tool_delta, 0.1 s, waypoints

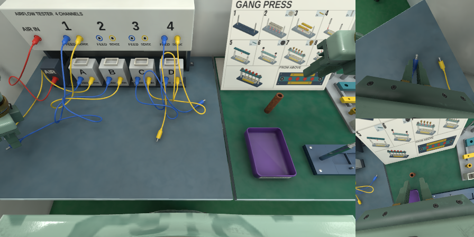R 340 296 312, 0 94 35, 100 0 0, 26. L -479 458 196, -23 94 -25, -72 1 70, 12. Base. Head 0 59. Camera 508, 0 86 51, 100 0 0

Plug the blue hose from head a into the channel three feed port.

R499501500500502501500 L512501467493501517488 B500500500 E503498
